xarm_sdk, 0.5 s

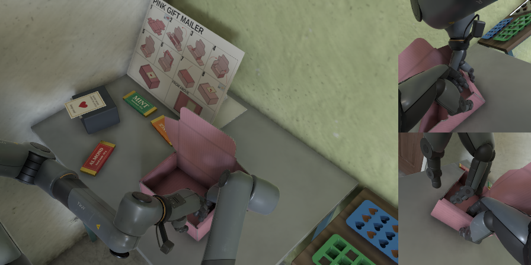R 561 -116 30, 0 0 -100, -2 100 0, 4, tips 15 37 122, 24 56 123, 6 58 123, -14 61 120. L 475 -108 86, 16 0 -99, -99 3 -16, 29, tips 17 -24 123, 26 -69 125, 6 -70 125, -15 -70 121. Base. Camera 138 -507 1024, 44 49 -75, 74 -68 0
right.set_servo_cartesian([560.6, -115.6, 29.9, 179.8, 0.0, -178.7])
right.set_gripper_position(31)
right.move_thumb(15.4, 37.2, 122.2)
right.move_index(24.4, 56.3, 123.5)
right.move_middle(5.6, 58.2, 122.6)
right.move_ring(-13.9, 61.0, 119.9)
left.set_servo_cartesian([475.0, -107.8, 86.2, -171.0, 0.2, -91.5])
left.set_gripper_position(258)
left.move_thumb(16.9, -24.0, 123.4)
left.move_index(25.6, -69.4, 124.6)
left.move_middle(5.6, -69.8, 124.5)
left.move_ring(-14.6, -69.8, 121.1)
base.move(0.0, 0.0, 0.0)

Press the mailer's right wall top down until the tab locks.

right.set_servo_cartesian([560.7, -115.9, 22.5, 179.9, -0.4, -178.7])
right.set_gripper_position(2)
right.move_thumb(19.4, 57.2, 114.2)
right.move_index(23.4, 44.3, 118.5)
right.move_middle(5.6, 50.2, 118.6)
right.move_ring(-13.8, 60.0, 119.9)
left.set_servo_cartesian([478.1, -107.7, 81.2, -171.1, 0.2, -91.5])
left.set_gripper_position(256)
left.move_thumb(17.0, -24.3, 123.7)
left.move_index(25.5, -70.0, 124.6)
left.move_middle(5.6, -70.0, 124.6)
left.move_ring(-15.0, -69.7, 121.1)
